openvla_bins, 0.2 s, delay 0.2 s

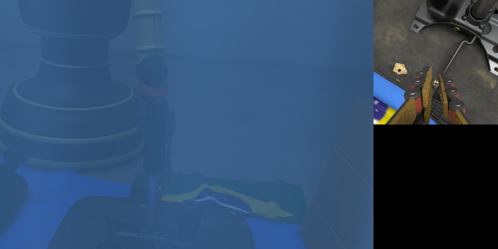R -69 140 1380, 8 99 9, -87 11 -48, 11. Camera 803, 8 -93 -36

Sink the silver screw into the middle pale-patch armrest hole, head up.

148 142 138 128 121 125 0
